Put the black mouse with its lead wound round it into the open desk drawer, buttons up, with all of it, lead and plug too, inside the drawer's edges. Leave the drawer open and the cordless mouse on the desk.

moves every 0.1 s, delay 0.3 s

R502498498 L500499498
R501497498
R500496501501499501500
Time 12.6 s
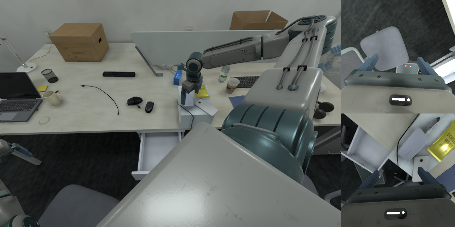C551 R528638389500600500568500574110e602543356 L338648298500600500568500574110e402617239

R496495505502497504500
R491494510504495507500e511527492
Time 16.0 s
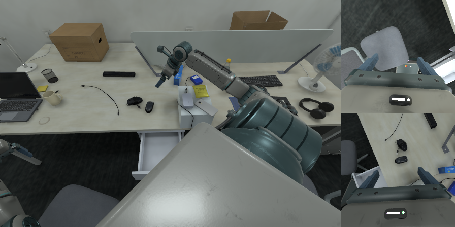C551 R487622410451584521530494595110e586601350 L338648298500600500568500574110e402617239

R449497533500494501500
R445496535500494500500
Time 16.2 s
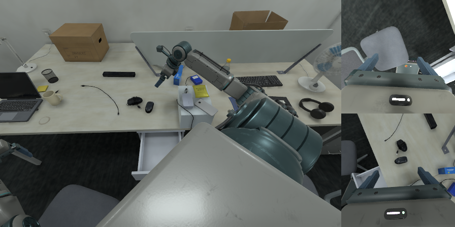C551 R485622411450584521529493595110e583603350 L338648298500600500568500574110e402617239

R442495535500494499500
R441495535500494498500
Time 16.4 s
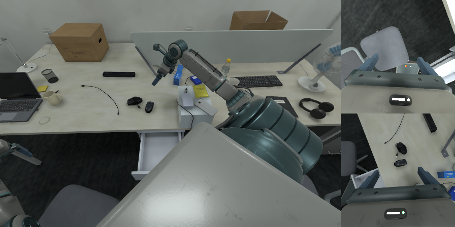C551 R479622416449584520527493596110e573608351 L337648298500600500568500574110e402617239

R441494535500494498500
R441494534501494498500
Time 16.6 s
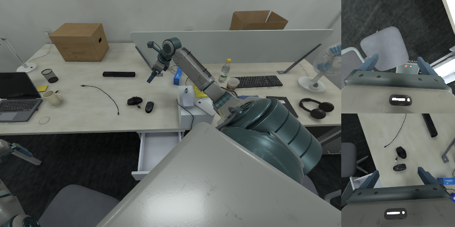C551 R471622421448584518524494597110e559612353 L338648298500600500568500574110e402617239

R442494532501494497500
R445494530501495497500
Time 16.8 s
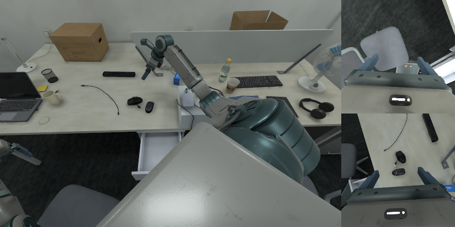C551 R463621427448584516520494598110e545613355 L338648298500600500568500574110e402617239

R454494524501496497500
R465494519501497497500
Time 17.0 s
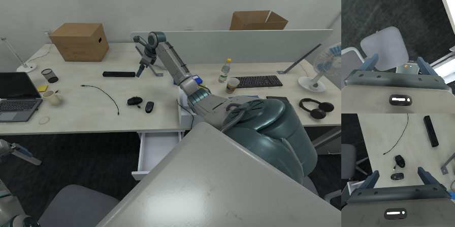C551 R454621432449585514517494598110e531610357 L338648298500600500568500574110e402617239

R479495511
R490496505
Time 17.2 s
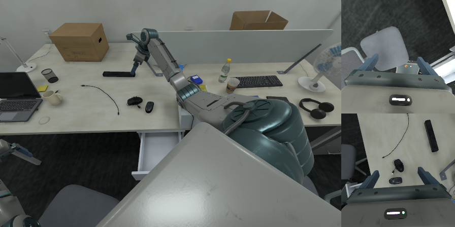C551 R445620437449585512514494599110e519604359 L338648298500600500568500574110e402617239

hold
hold
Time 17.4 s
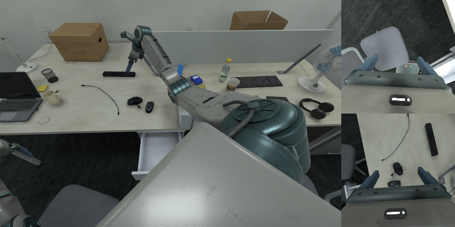C551 R438619441450586511512494599110e512598360 L338648298500600500568500574110e403617239

R500498499
hold
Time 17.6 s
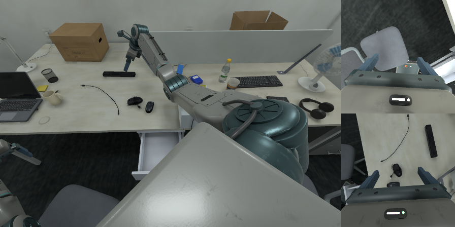C551 R436619442451587511511493599110e508595361 L338648298500600500568500574110e403617239

hold
R500500498 L500501499
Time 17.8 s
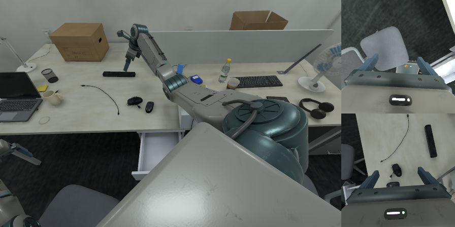C551 R435619442451587512511493599110e508595361 L338648298500600500568500574110e403617239

R500504498e497503501 L500505499e498504501
R501510498e497509501 L501511499e498511501
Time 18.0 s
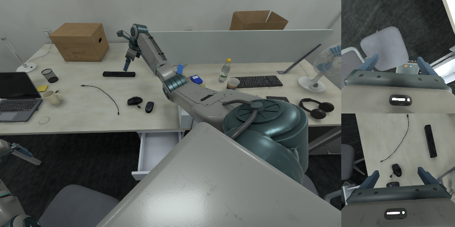C551 R435619442451587512511493599110e507595361 L338648298500600500568500574110e402617239

R501517499e497516501 L501518499e498518501
R500523499e497521501 L500523499e498523501
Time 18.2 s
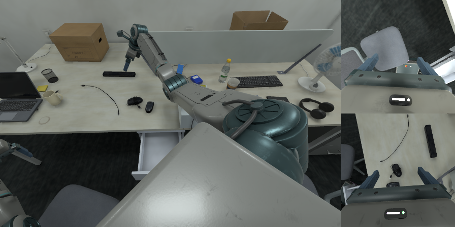C551 R435619443451587512511493599110e508595361 L338648298500600500568500574110e403617239

R500528499e497525500 L500529499e499526501
R500533498e498528500 L500534498e499528500
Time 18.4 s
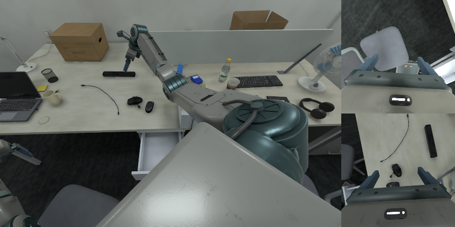C551 R435619443451587512511493599110e508596361 L338648298500600500568500574110e402617239

R500532498e498528500 L500533498e499528500
R501530498e498527500 L500530498e499528501
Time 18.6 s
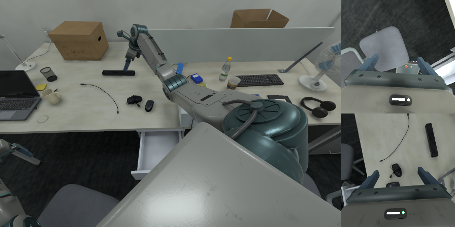C551 R435619443451587512511493599110e507595361 L338648298500600500568500574110e402617239

R501528498e497526501 L500527499e498527501
R501528498e497526501 L500527499e499527501
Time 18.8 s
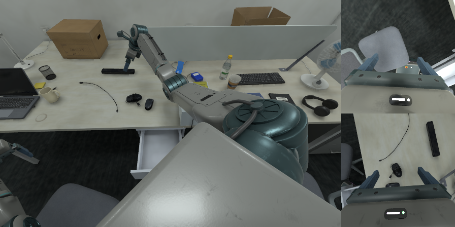C551 R435620443451587512511493599110e508596361 L338649298500600500568500574110e403618239

R500527498e497526501 L500526499e498527501
R500527498e497526501 L501528499e499527501
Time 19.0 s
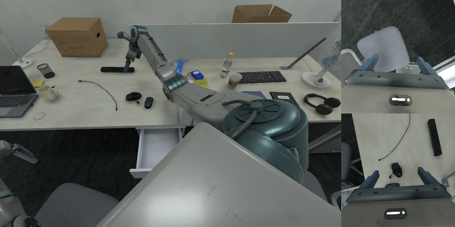C551 R435621443451587512511493599110e508596361 L338650298500600500568500574110e403617238

R500526498e497526501 L501527499e499527501
R500527498e497526501 L501528499e499527501
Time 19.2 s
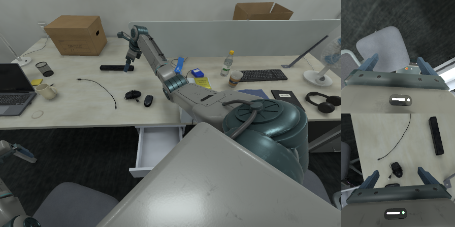C551 R435621443451587512511493599110e508596361 L338650298500600500568500574110e403617238

R501527498e497526501 L500527499e498527501
R501528499e497527501 L500528499e498527501
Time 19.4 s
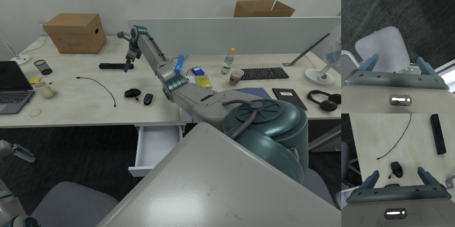C551 R435621443451587512511493599110e508596361 L338650298500600500568500574110e403617238

R501527499e497527501 L500528499e498528501
R500527499e497527501 L500529498e498528501
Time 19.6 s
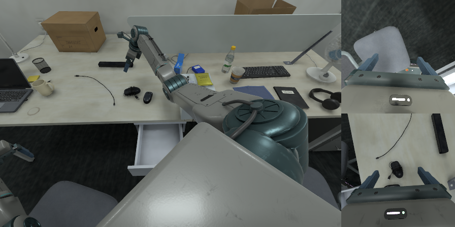C551 R435621443451587512511493599110e508596361 L338650298500600500568500574110e403617239

R500528498e497527501 L500529498e499528501
R500528498e497527500 L500529498e499528501
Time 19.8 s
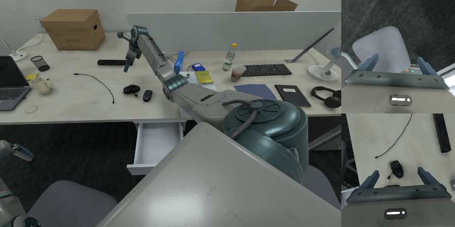C551 R435621443451587512511493599110e508596361 L338650298500600500568500574110e403617239

R500528498e498527500 L500528499e499528501
R500527498e498527501 L501528499e499528501
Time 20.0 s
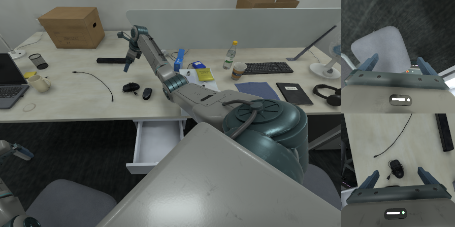C551 R435621443451587512511493599110e508595361 L338650298500600500568500574110e403617239

R500528499e498527501 L501528499e499528501
R500528499e498527501 L501528499e499528501
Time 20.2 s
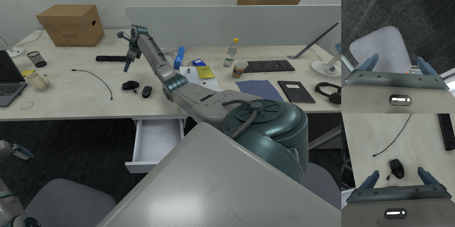C551 R435621443451587512511493599110e507597361 L338650298500600500568500574110e403618238

R501527499e498527501 L500528499e498528501
R501528498e498528501 L500529499e498528501
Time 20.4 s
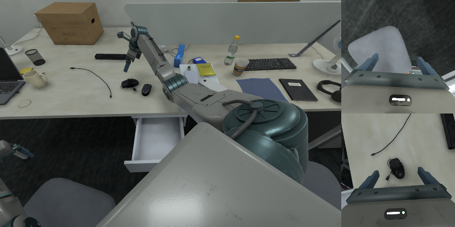C551 R435621443451587512511493599110e507595361 L338650298500600500568500574110e403617239

R501527498e498528501 L500528499e498528501
R500526498e498527501 L500526499e498528501
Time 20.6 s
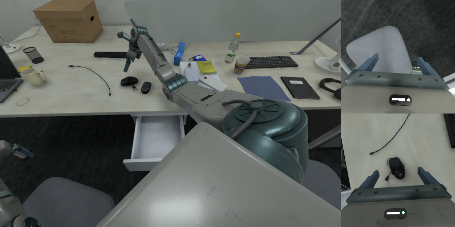C551 R435621443451587512511493599110e507595361 L338650298500600500568500574110e403617239

R500521499e497525502 L500522499e498527502
R500515499e497519502 L500516499e498520502
